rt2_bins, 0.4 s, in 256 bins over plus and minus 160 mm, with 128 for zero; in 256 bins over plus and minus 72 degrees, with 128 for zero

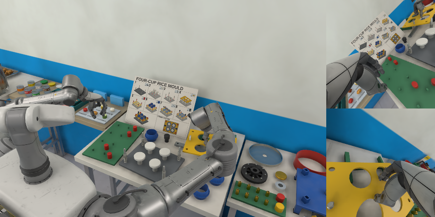R 827 -225 75, 0 0 -100, 84 -54 0, 43, tips 14 22 134, 24 79 135, 8 84 135, -11 47 60. L 591 332 190, 0 0 -100, -97 26 0, 28, tips 15 -28 134, 25 -73 136, 6 -72 135, -11 -43 71. Base. Camera -171 -496 893, 74 42 -52, 51 -86 3

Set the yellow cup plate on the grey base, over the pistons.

0 122 134 173 128 128 125 188 128 128 128 128 128 128 128 128 128 128 128 128 128 128 128 128 128 128 186 128 128 128 128 128 128 128 128 128 128 128 128 128 128 128
